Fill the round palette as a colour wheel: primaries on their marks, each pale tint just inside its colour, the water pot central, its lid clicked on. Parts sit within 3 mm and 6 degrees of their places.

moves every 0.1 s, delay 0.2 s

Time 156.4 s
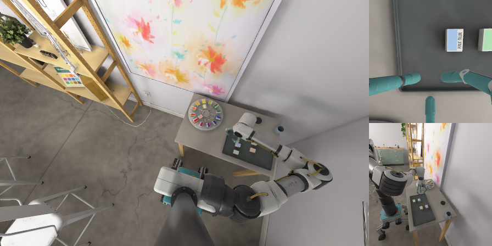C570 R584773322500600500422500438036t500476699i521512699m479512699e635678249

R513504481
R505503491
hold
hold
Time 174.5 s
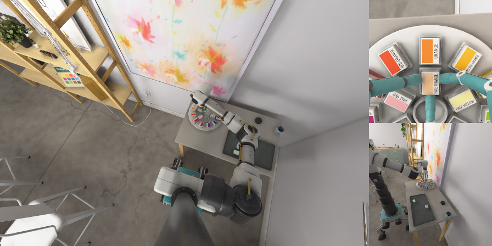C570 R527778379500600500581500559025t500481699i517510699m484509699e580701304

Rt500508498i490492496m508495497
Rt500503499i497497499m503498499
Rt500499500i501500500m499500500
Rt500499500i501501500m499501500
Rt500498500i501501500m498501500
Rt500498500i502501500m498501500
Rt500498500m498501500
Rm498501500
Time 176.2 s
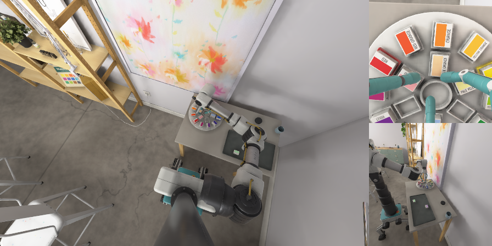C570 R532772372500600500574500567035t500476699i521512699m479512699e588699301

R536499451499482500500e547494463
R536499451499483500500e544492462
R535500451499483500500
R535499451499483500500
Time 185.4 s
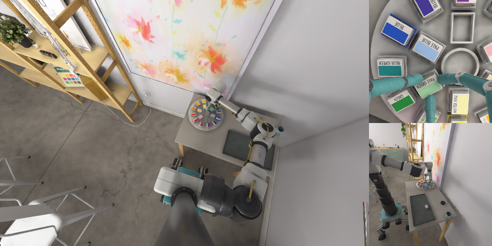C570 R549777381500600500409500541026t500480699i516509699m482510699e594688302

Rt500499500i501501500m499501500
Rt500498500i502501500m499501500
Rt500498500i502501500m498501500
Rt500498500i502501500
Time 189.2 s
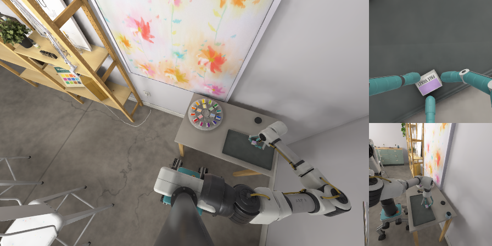C570 R624778314500600500485500599036t500476699i521512699m479512699e638674228

hold
Rt500502500i498499500m502499500
Rt500504500i496498500m504498500
Rt500504500
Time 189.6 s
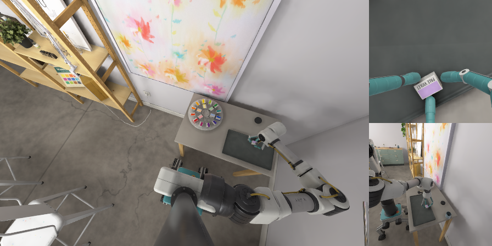C570 R624779314500600500485500599036t500476699i521512699m479512699e638675228

Rt500504500i496498500m504498500
Rt500499500i496498500m499500500
Rt500502499i497498499m504497499
Rt500507498i493496498m509494497
Rt500509497i493496497m511494496
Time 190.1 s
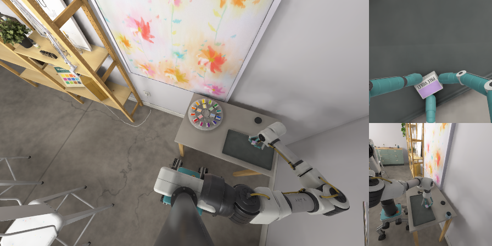C570 R624779314500600500485500599029t500479700i517510699m482511700e638675228

R499497500t500508498
R499490500m509493497
R498482501m508493497
R490477504500504500500
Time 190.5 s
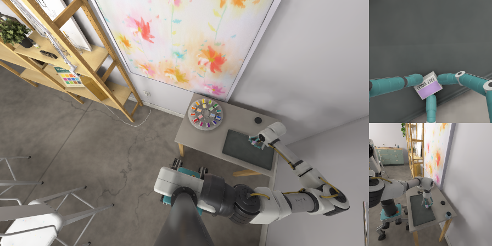C570 R624779314500600500485500599025t500481699i516509699m483511699e638675228

R479477509500509500500
R464481518500514500500
R453486526500517500500e496509531
R445492530500518500500e493514539
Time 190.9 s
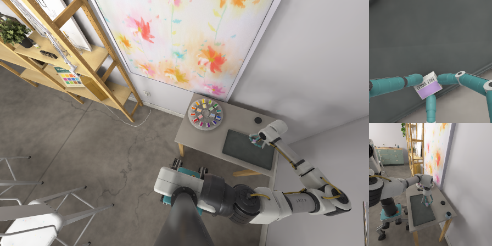C570 R621773315500600500490500599025t500481699i516509699m483511699e638674229

R443495531500519500500m508492497e491515541
R443497530500519500500
R443498529500520500500
R443498530500520500500
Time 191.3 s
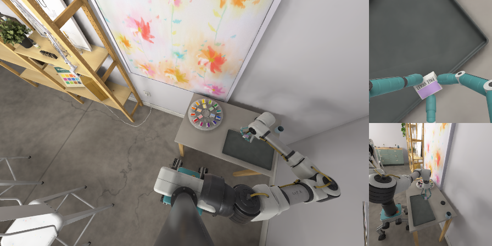C570 R604770325500600500512500599025t500480699i516509699m483510699e636679242

R443499530500519500500
R443499530500519500500
R443499530501519500500e474515545
R443499530501520500500t500508498i493496498m509491497
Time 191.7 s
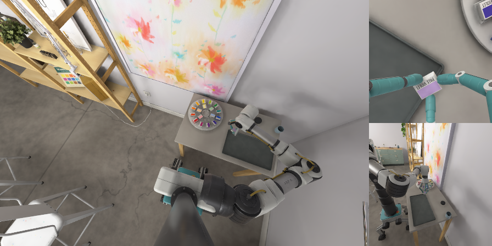C570 R583769337500600500536500593025t500480699i515509698m483510699e630686259

R443499530501520500500
R443499530501519500500i492496498m510491496
R444500529500519500500t500509498
R448501527500519500500i493495498m511491496
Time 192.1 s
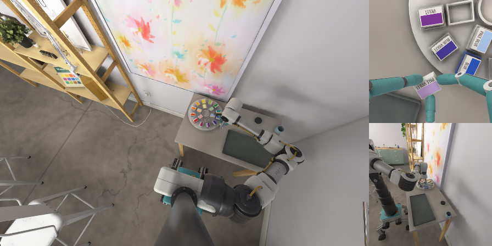C570 R563769348500600500558500582025t500480699i515509698m482510699e619692275

R454503524501518500500i493495497e465509530
R466504517501514500500t500509497i492495497
R478504510501510500500i492495497m512491495
R490502504
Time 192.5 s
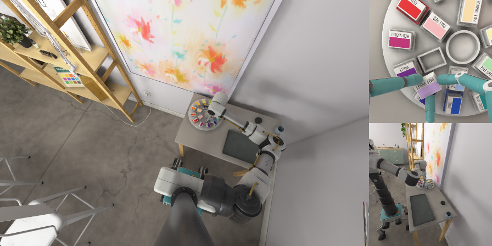C570 R545770358500600500575500566025t500480699i515509699m482510699e605697289

R496501501
R499499500
hold
hold
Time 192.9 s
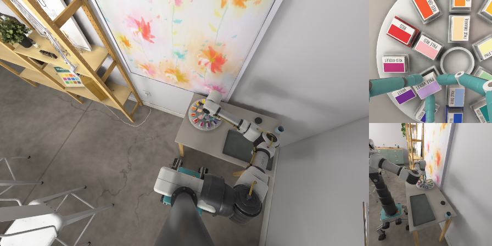C570 R540772361500600500581500559025t500480699i515508698m483510699e601698292

R499504499500501500500
R500509500
R500512500
R499511500
R499508499
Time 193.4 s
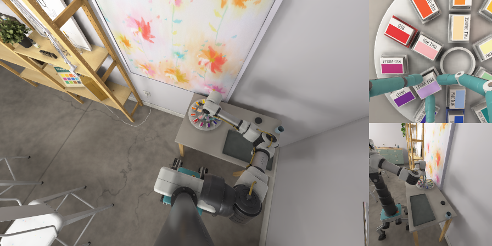C570 R540774361500600500581500558025t500480699i515508698m483510699e601699292

R499506499
Rt499510497i493495497
hold
hold
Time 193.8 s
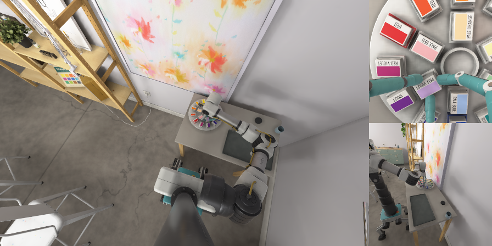C570 R540777361500600500581500558025t500480699i515508698m483510699e600701291

Rt500507498i495496498m509493497
Rt500502499i498499499m503497499
Rt500499500i501500500m499500500
Rt500499500i501501500m499501500
Rt500499500i501501500m499501500
Rt500498500i502501500m499501500
R499498499
R499491499m499500500
R500483499t500498500i504503500m497501500
R508477498t500492500i509506500m492504500
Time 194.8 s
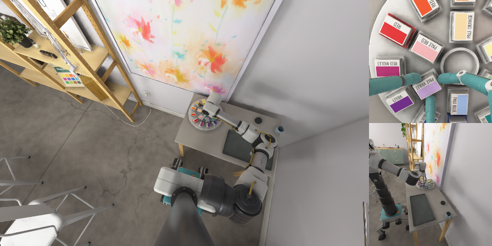C570 R540777361500600500581500558031t500477699i518510699m481511699e600701291

R520476496t500488501i512507501m489507500
R536480493i509505501e526485485
R549485491e532485478
R557491490e534486472
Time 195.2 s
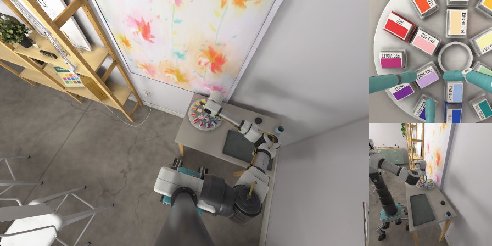C570 R543771360500600500581500558050t500468699i527515699m473515699e603698290

R559495489
R559497489
R559499489
R560499490
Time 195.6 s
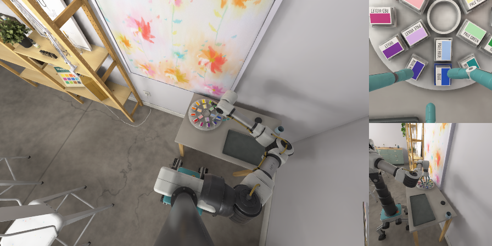C570 R563767357500600500581500558059t500464700i531518700m469518699e615693281

R559499490
R559498490e520487473
R559498489e519486474
R560498489e516488476
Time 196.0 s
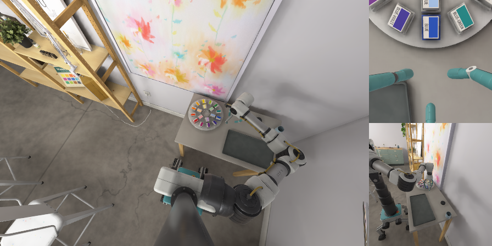C570 R584767354500600500581500558059t500464700i531518700m469518699e623690270

R559499489e514489477
R560499489
R559498490
R559498490
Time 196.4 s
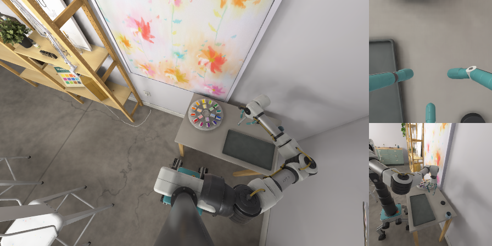C570 R606767350500600500581500558059t500464700i531518700m469518699e629685261

R559498490
R560499489
R559499489
R560498489e503493497
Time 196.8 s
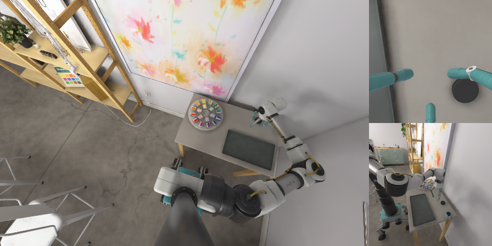C570 R629767346500600500581500558059t500464700i531518700m469518699e632682254

R559498489e502493501
R559499490
R558500490
R554501490
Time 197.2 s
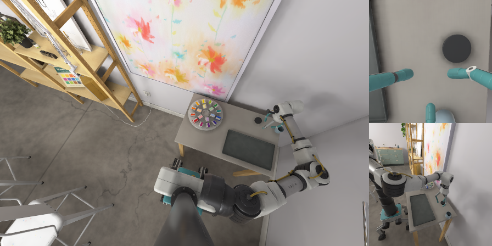C570 R651767342499600500581500558059t500464700i531518700m469518699e633680252

R547502491
R534503493
R520503496
R508502497
